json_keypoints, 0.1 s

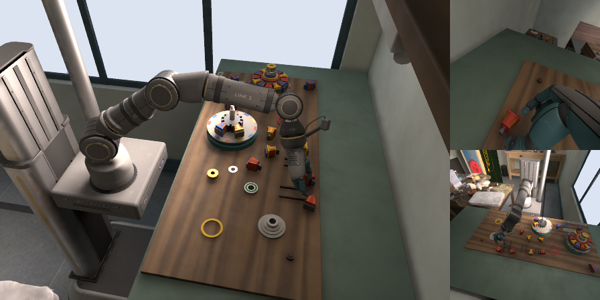R 652 -38 87, 44 12 -89, -16 -96 -21, 27, tips 12 12 104, 13 66 106, 6 36 62. Base. Camera 542 -640 765, -13 71 -69, 98 18 0
{"arm": {"points": [598.9, -52.4, 193.9, 655.7, -15.4, 92.1, 648.1, -60.3, 82.2], "thumb": [12.1, 12.2, 104.3], "index": [12.7, 66.4, 105.5], "middle": [5.6, 36.3, 62.1]}, "base": [0.0, 0.0, 0.000]}

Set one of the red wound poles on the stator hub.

{"arm": {"points": [603.3, -62.9, 185.3, 669.6, -30.4, 87.9, 657.7, -73.4, 76.4], "thumb": [13.1, 12.5, 104.3], "index": [12.7, 65.3, 105.6], "middle": [5.6, 36.3, 62.9]}, "base": [-0.1, 0.0, 0.000]}
